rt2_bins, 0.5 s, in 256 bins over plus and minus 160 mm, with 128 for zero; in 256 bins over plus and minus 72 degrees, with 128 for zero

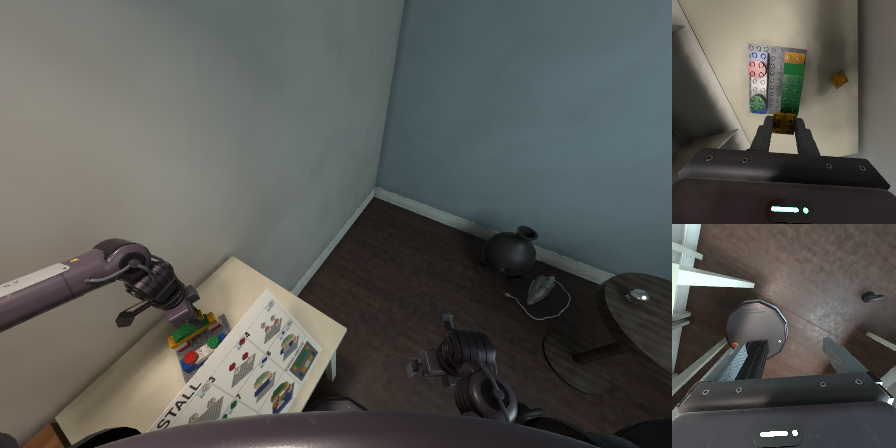R 242 -250 118, 0 0 -100, 0 -100 0, 110. L 380 391 149, 1 1 -100, 79 61 1, 31. Base. Camera 131 1 807, 67 -1 -75, -2 -100 0

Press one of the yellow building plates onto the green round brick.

0 128 128 128 128 128 128 0 97 105 90 128 128 128 208 128 128 128
